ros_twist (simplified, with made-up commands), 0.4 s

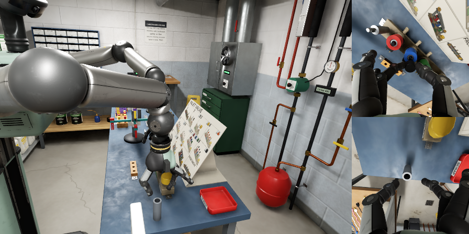R 494 -320 119, 1 0 -100, 98 19 1, 49, tips 0 -34 144, 23 103 129, 0 32 146, -23 103 129. L 546 -39 126, -2 3 -100, 63 -77 -4, 17, tips 0 19 144, 23 -78 145, 0 -16 146, -23 -77 145. Base. Camera 387 -840 564, 26 90 -35, 96 -26 5

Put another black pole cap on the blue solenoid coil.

right_twist: {linear: {x: 0.000, y: 0.000, z: 0.000}, angular: {x: 0.00, y: 0.00, z: 0.00}}
right_gripper: {position: 0.049}
right_thumb: {thumb_x: 0.000, thumb_y: 0.000, thumb_z: 0.000}
right_index: {index_x: 0.000, index_y: 0.000, index_z: 0.000}
right_middle: {middle_x: 0.000, middle_y: 0.000, middle_z: 0.000}
right_ring: {ring_x: 0.000, ring_y: 0.000, ring_z: 0.000}
left_twist: {linear: {x: 0.005, y: 0.005, z: -0.039}, angular: {x: -0.03, y: -0.05, z: 0.00}}
left_gripper: {position: 0.002}
left_thumb: {thumb_x: 0.000, thumb_y: 0.000, thumb_z: 0.000}
left_index: {index_x: 0.000, index_y: 0.000, index_z: 0.000}
left_middle: {middle_x: 0.000, middle_y: 0.000, middle_z: 0.000}
left_ring: {ring_x: 0.000, ring_y: 0.000, ring_z: 0.000}
cmd_vel: {linear: {x: 0.000, y: 0.000}, angular: {z: 0.000}}
